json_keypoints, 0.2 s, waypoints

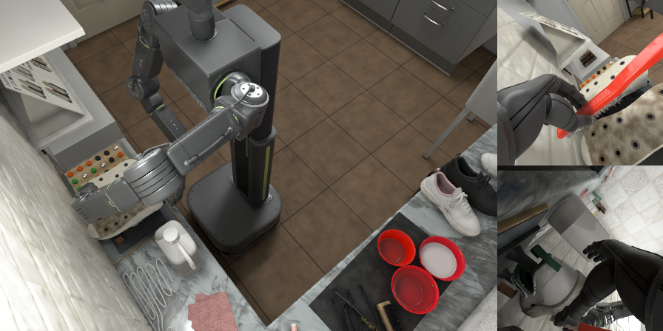R 334 54 122, 100 0 8, 0 100 0, 81, tips 13 -18 99, 18 97 99, 3 98 101, -11 98 97, -24 95 80. L 510 29 264, -4 -6 -100, -5 100 -6, 13, tips 13 -26 105, 19 -52 106, 6 -53 105, -9 -36 47, -18 -35 43. Base. Camera 417 661 1271, -30 -39 -87, -79 61 0
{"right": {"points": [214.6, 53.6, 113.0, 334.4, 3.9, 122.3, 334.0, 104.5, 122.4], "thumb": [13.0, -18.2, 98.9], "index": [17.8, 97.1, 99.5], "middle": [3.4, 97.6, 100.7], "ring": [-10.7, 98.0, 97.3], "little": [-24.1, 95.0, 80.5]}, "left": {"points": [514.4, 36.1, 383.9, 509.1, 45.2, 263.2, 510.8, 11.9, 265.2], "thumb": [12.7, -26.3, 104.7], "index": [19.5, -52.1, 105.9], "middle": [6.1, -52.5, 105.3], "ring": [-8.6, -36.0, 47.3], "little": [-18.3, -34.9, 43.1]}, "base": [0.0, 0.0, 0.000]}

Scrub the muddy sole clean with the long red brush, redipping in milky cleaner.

{"right": {"points": [252.6, 53.0, 115.5, 372.8, 3.6, 123.6, 372.0, 104.2, 123.5], "thumb": [12.9, -19.1, 98.9], "index": [17.6, 96.6, 99.1], "middle": [3.4, 98.0, 100.3], "ring": [-10.8, 98.0, 97.4], "little": [-24.1, 94.9, 80.6]}, "left": {"points": [520.2, 13.8, 342.1, 514.6, 22.7, 222.2, 515.0, 2.8, 222.3], "thumb": [15.3, -49.2, 95.7], "index": [17.8, -39.6, 100.6], "middle": [5.1, -41.4, 100.7], "ring": [-8.9, -35.4, 47.1], "little": [-17.9, -34.9, 43.0]}, "base": [0.1, 0.0, 0.000]}
